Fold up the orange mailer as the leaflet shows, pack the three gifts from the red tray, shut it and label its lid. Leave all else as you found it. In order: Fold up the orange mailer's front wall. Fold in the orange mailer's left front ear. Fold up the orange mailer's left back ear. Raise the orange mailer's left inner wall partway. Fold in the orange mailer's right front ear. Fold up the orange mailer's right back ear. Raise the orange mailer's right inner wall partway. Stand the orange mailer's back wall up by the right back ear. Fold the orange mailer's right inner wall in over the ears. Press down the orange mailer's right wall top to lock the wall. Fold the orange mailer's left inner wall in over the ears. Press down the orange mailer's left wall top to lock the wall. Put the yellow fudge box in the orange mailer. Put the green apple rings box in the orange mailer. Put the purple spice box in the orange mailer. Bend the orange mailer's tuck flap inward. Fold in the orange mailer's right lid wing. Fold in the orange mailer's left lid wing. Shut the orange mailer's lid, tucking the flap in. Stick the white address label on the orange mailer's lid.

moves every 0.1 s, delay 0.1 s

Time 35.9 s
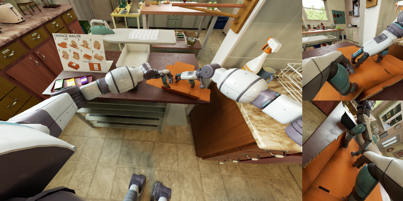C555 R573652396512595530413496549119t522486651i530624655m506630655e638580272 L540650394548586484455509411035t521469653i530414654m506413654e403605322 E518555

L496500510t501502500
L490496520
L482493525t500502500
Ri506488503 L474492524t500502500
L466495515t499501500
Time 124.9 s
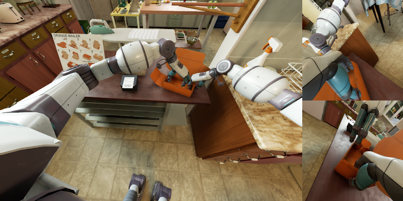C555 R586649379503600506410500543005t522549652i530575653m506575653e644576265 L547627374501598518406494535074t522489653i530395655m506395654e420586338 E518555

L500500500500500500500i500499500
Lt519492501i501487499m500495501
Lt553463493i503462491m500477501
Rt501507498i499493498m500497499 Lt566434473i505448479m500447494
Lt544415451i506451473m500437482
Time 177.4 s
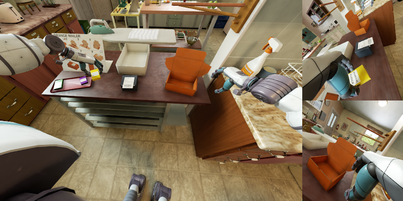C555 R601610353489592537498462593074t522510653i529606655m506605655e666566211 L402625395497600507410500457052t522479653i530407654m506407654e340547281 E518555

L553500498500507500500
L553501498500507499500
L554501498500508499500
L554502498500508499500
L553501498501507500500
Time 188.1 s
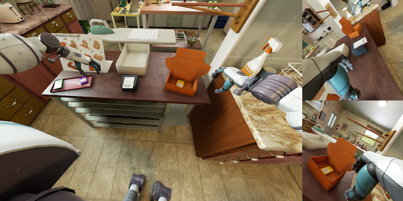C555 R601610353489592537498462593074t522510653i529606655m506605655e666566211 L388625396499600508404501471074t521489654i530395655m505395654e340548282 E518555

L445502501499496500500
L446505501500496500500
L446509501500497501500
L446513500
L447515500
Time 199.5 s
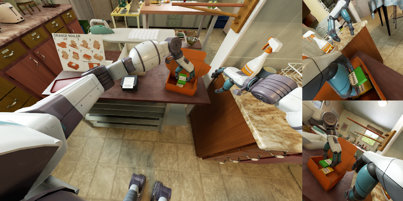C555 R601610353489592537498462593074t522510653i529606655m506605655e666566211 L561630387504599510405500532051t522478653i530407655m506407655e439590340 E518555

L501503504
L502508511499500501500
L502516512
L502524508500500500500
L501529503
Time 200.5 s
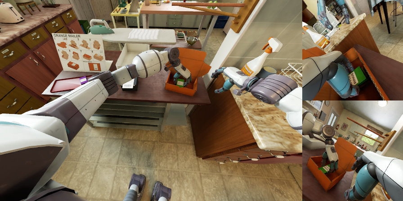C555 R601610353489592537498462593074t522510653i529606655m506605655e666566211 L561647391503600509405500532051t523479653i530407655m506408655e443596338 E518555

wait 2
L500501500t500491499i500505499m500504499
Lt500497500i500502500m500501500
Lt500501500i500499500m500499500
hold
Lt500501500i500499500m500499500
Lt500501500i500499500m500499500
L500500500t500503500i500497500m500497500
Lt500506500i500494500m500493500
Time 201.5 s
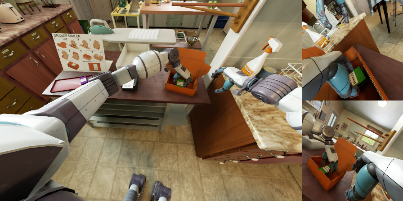C555 R601610353489592537498462593074t522510653i529606655m506605655e666566211 L561648391503599510405500532055t522481654i530405655m506406655e443596337 E518555

Lt500504500
Lt499502500
hold
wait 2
L500499500
L500498500
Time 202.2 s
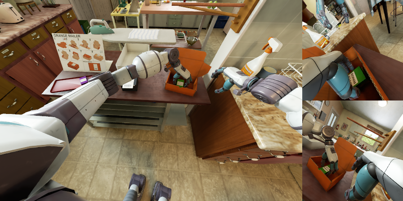C555 R601610353489592537498462593074t522510653i529606655m506605655e666566211 L561648391503599510405500532066t521486654i530399655m506399655e443596337 E518555

L500495500
L500492500
L500483500e497490505
L498475500
L491469501500499500500
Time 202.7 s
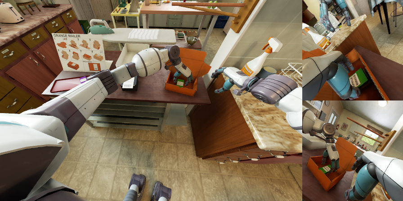C555 R601610353489592537498462593074t522510653i529606655m506605655e666566211 L561642391503599510405500532066t521486654i530399655m506399655e443594338 E518555

L483470501500497500500
L470477503500495500500
L458485504499494500500
L450493504499493500500e453497493
L447497505499492500500e450497490
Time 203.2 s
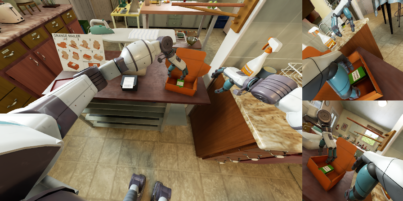C555 R601610353489592537498462593074t522510653i529606655m506605655e666565211 L546630392502599510403500525066t521485654i530399655m506399655e430590339 E518555

L445498505499492500500e451497487
L445498504499492500500e452496484
L445498504499491500500e453495483
L445499504499491500500e454494482
L445499504499492500500e456492481
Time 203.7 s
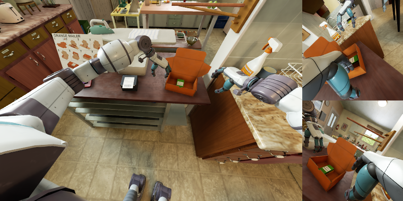C555 R601610353489592537498462593074t522510653i529606655m506605655e666565211 L516629394501600509400500508066t521485654i530399655m506399655e403588331 E518555

L445497505500492500500
L444499504499492501500
L445499504499492500500
L445498505499491500500
L445498505499491501500
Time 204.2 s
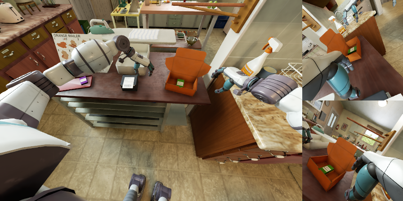C555 R601610353489592537498462593074t522510653i529606655m506605655e666565211 L489628396500600509400501495066t521485654i530399655m506399655e380583319 E518555

L445498504500492501500e466481477
L445499504500492500500e467480476
L444498504499492500500e470481476
L445499504499492500500e473481477
L445498505500491500500
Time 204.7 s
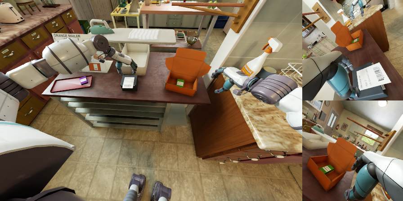C555 R601610353489592537498462593074t522510653i529606655m506605655e666566211 L456626399498600508403500477066t521485654i530399655m506399655e362574306 E518555

L445499504500491500500
L444498504499492500500
L444498505499492501500
L445498505500491501500
L445499504500491500500
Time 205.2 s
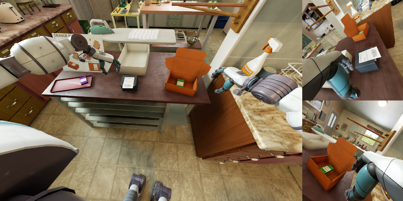C555 R601610353489592537498462593074t522510653i529606655m506605655e666566211 L428625401498600507407500463066t521485654i530399655m506399655e349563294 E518555

L445499504500492500500
L445501504499493501500
L446505504499494501500
L447509504500496500500
L447515504500498500500
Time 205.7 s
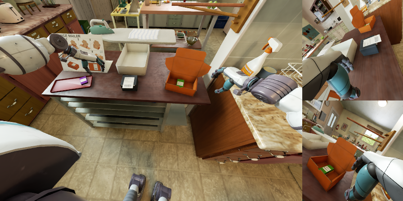C555 R601610353489592537498462593074t522510653i529606655m506605655e666566211 L395626403496600506414500450066t521485654i530399655m506399655e342553285 E518555

L447518504
L448520504e501500501
L449520503e502503503
L449519504
L452521502
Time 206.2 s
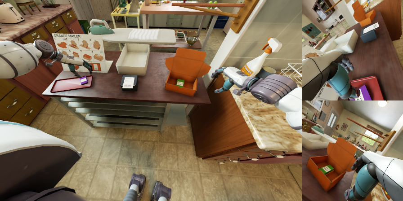C555 R601610354489592537498462593074t522510653i529606655m506605655e666565211 L367636405497600506414500449066t521485654i530399655m506399655e342553284 E518555

L470511502
L490504501
hold
hold
hold
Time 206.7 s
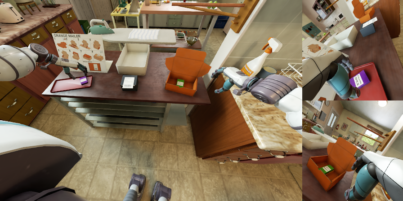C555 R601610354489592537498462593074t522510653i529606655m506605655e666566211 L356640405497600506414500449066t521485654i530399655m506399655e344558286 E518555

hold
L499500500
hold
hold
hold
L501509502500499500500t500501500i500498500m500498500
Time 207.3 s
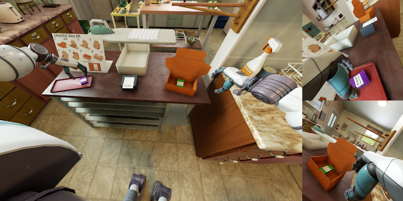C555 R601610354489592537498462593074t522510653i529606655m506605655e666566211 L356640405496600506414500449066t521485654i530399655m506399655e344557286 E518555

L502518503501498500500
L502521502
L500518501
L500515500
L500511500500500501500
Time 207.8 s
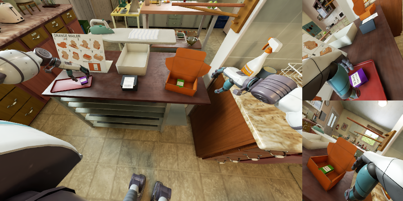C555 R601610354489592537498462593074t522510653i529606655m506605655e666566211 L357648406497600506415500447069t521486654i530397655m506397655e345561287 E518555

L500506500
hold
hold
Lt500499500i500502500m500502500
L500500500t500496500i500505500m500505500
Lm500505500
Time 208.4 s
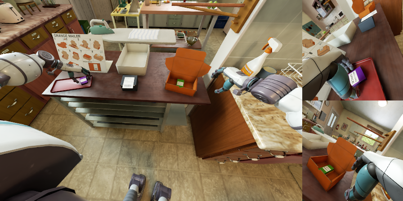C555 R601610354489592537498462593074t522510653i529606655m506605655e666566211 L357651406496600506415500447067t521486654i530398655m506398655e345563287 E518555

Lt500496500i500505500m500506500
Lt500497500i500505500m500506500
Lt500496500i500505500m500506500
L500500500t500496500i500505500m500506500
Lt500496500i500505500m500506500
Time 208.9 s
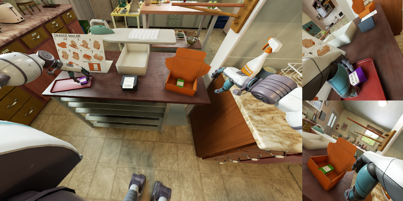C555 R601610354489592537498462593074t522510653i529606655m506605655e666566211 L357651406496600506415500447053t522480654i530406655m506408655e345563287 E518555

Lt500500499i500505500m500501500
Li500505500m500500499
Lt500495499i500501500m500502499
Lt500490499i500502499m500504499
Lt500487499i500504499m500505499
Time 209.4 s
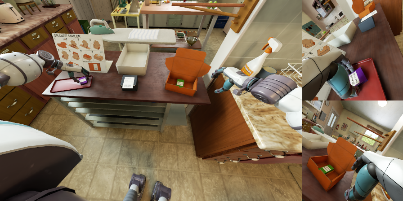C555 R601610354489592537498462593074t522510653i529606655m506605655e666566211 L357651406496600506415500447050t522480653i530410655m506410655e345563287 E518555

Lt500489499i500505499
Li500506499
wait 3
L500499500
L500497500t500489499i500506499
L500494500m500505499
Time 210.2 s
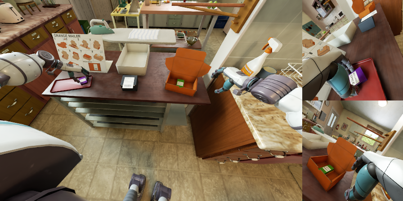C555 R601610354489592537498462593074t522510653i529606655m506605655e666566211 L357651406496600506415500447049t522478653i530409654m505410655e345563287 E518555

L501490500
L505485499
L512480499
L523475499
L532472498500500499500
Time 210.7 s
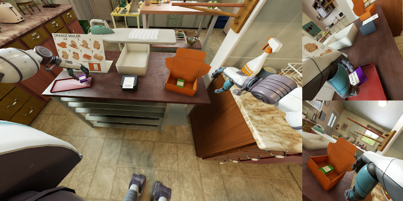C555 R601610354489592537498462593074t522510653i529606655m506605655e666566211 L361643406495600506415499447048t522478653i530409654m505410655e344559286 E518555

L539471497
L543471497
L545472497499501499500
L546476497499502499500
L548483497500503499500
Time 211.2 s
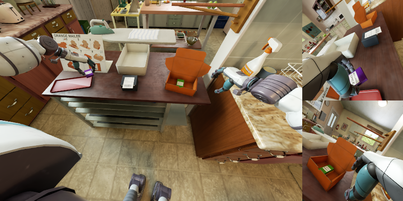C555 R601610354489592537498462593074t522510653i529606655m506605655e666566211 L383628405496600506415500448048t522478653i530409654m505410655e341552283 E518555

L550489496500505499500e504504507
L551496495500507499500e506508510
L553500496500508499500
L553502496500508500500
L553502496501508500500
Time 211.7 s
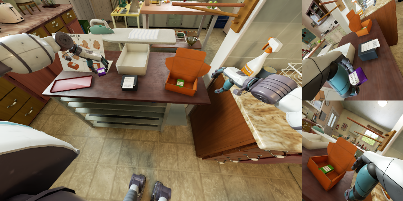C555 R601610353489592537498462593074t522510653i529606655m506605655e666566211 L411624402497600506409500458048t522478653i530409654m505410655e344555288 E518555

L553502495501508499500
L553501495500508499500
L553501496500507499500
L554502496500507500500e520517522
L554502496500508500500
